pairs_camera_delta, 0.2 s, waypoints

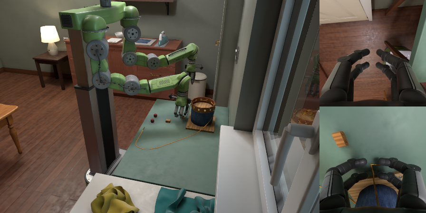R 139 61 1551, 0 87 49, 44 -44 78, 22, tips 18 -19 131, 18 19 131, -18 19 131, -18 -19 131. L 239 -194 1870, 0 87 49, -35 46 -82, 14, tips 19 15 146, 18 -15 147, -18 -16 146, -18 16 147. Base. Camera 1638, 0 -87 -49

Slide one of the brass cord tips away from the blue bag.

R: position x=+3 y=+5 z=-3 rotation rx=+0.0 ry=-4.0 rz=-2.1 grip=+1 thumb thumb_x=+0 thumb_y=+0 thumb_z=+0 index index_x=+0 index_y=+0 index_z=+0 middle middle_x=+0 middle_y=+0 middle_z=+0 ring ring_x=+0 ring_y=+0 ring_z=+0 | L: position x=+0 y=+0 z=+0 rotation rx=+0.0 ry=+0.0 rz=+0.1 grip=+1 thumb thumb_x=+0 thumb_y=+0 thumb_z=+0 index index_x=+0 index_y=+0 index_z=+0 middle middle_x=+0 middle_y=+0 middle_z=+0 ring ring_x=+0 ring_y=+0 ring_z=+0 | base forward=+0 left=+0 turn_left=+0.0
